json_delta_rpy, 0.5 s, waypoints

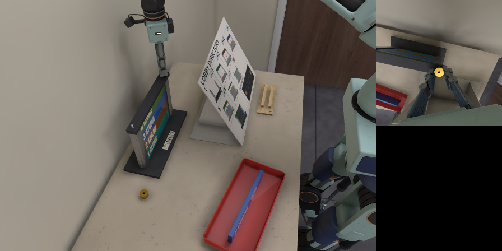R 672 -117 231, 1 0 -100, 47 -88 0, 25. Base. Camera 309 646 812, 24 -65 -72, -96 -29 -7

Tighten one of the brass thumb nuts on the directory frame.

{"arm": {"position": {"x": -1.2, "y": -0.5, "z": -1.1}, "rotation": {"roll": -0.2, "pitch": 0.6, "yaw": -66.3}, "grip": 0.12}}
